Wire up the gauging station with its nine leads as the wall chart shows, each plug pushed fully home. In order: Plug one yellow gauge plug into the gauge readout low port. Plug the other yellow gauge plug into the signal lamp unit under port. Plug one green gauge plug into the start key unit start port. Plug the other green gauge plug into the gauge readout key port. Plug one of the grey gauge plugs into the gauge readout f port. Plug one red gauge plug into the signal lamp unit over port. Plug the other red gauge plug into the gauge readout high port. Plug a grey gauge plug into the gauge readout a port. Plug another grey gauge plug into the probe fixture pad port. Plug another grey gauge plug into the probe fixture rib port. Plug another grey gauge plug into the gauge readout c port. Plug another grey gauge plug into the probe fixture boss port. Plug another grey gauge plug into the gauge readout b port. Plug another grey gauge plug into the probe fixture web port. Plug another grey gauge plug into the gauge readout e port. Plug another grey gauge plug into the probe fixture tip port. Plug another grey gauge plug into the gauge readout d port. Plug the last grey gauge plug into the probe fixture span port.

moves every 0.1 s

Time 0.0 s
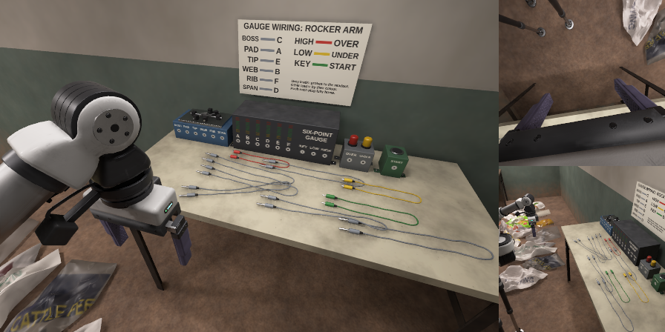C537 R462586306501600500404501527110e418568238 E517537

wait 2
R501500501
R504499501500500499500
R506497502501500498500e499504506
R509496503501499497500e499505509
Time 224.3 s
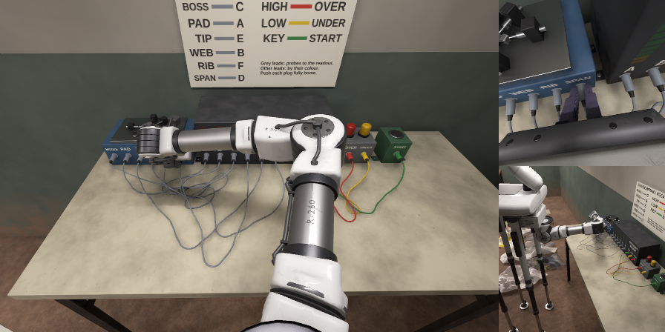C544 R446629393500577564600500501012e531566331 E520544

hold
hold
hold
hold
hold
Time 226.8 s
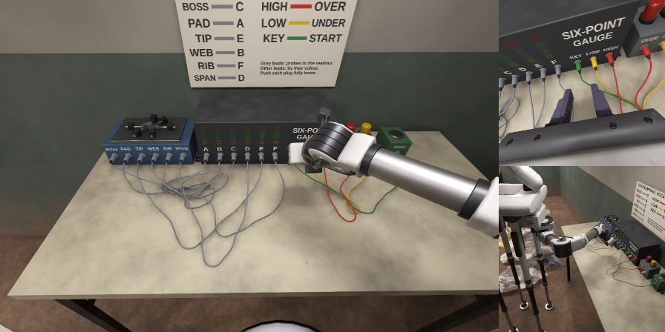C544 R538610372500575567600500501032e594556261 E520544

R558495499
R557495499
R553495499
R545495500
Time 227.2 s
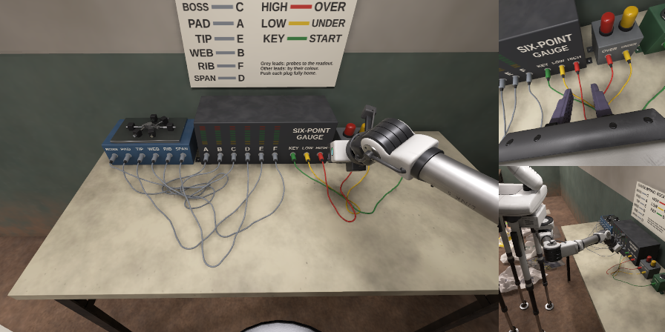C544 R565608372499574567600500501032e596558248 E520544

R532496500
R516499500
R504500500
hold
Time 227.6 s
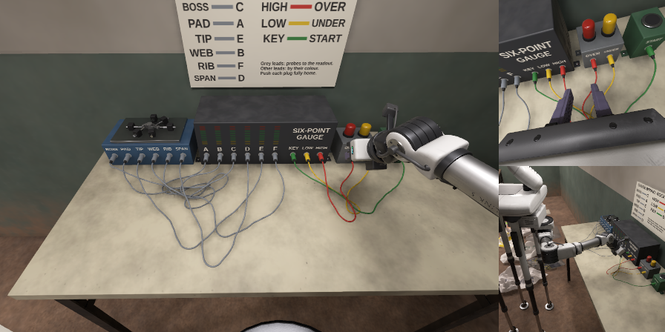C544 R574607372499574567600500501032e596560246 E520544

hold
hold
hold
hold
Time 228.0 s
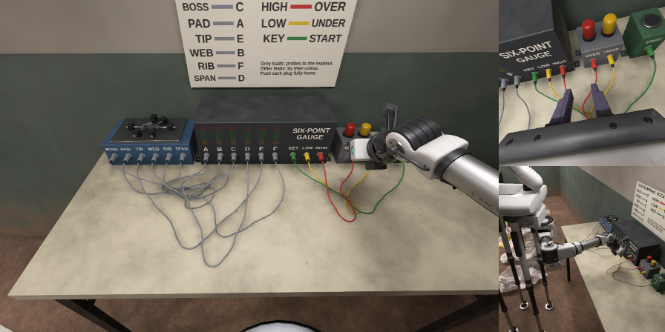C544 R574607372500574567600500501032e596560246 E520544

hold
hold
hold
hold
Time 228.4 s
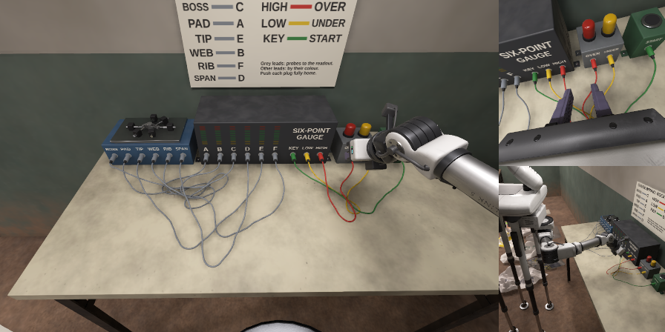C544 R574607372500574567600500501032e596560246 E520544

done
